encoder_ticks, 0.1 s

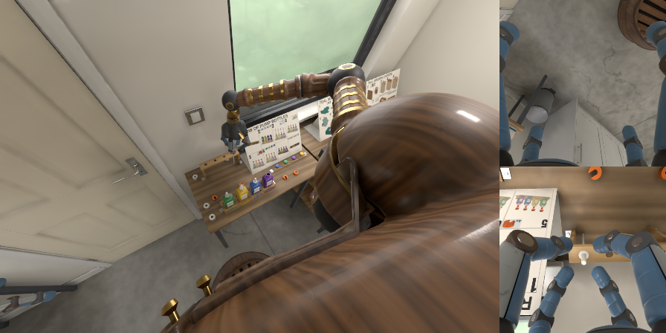R joints 58 87 -108 105 83 -73 9, 642 -330 1040, -1 1 -100, 78 63 0, 44, tips 0 -32 179, 32 0 179, 0 32 179, -32 0 179. L joints -74 -66 102 137 81 -115 117, 366 515 1194, 0 0 -100, 0 -100 0, 195, tips 0 110 179, 110 0 179, 0 -110 179, -110 0 179. Torso joints 504. Base. Head -35 55. Camera 94 -40 1737, 47 -33 -82, -57 -82 0
2710,3041,819,3239,2998,1214,2147,44,0,-32,179,32,0,179,0,32,179,-32,0,179,1202,1296,3208,3608,2972,738,3379,195,0,110,179,110,0,179,0,-110,179,-110,0,179,504,0,0,2048,1652,2676

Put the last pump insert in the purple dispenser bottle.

2666,3030,822,3155,3002,1220,2110,45,0,-33,179,32,0,180,0,33,179,-32,0,179,1202,1296,3209,3608,2974,738,3380,195,0,110,179,110,0,179,0,-110,179,-110,0,179,503,0,0,2048,1652,2676
